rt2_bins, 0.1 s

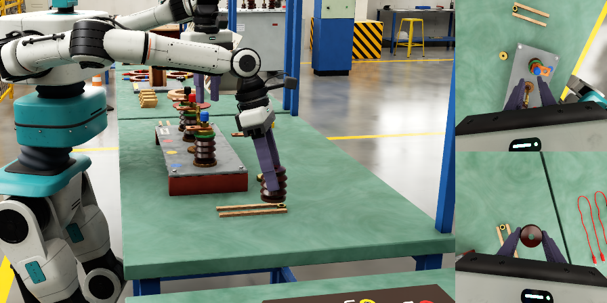R 663 -323 110, 28 -2 -96, -6 -100 0, 55. L 462 -53 230, 0 0 -100, -71 -71 0, 34. Base. Camera 761 -1531 532, -16 95 -28, 99 17 0

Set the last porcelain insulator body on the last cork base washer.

0 116 142 141 128 129 138 160 128 149 126 128 128 129 187 128 128 128
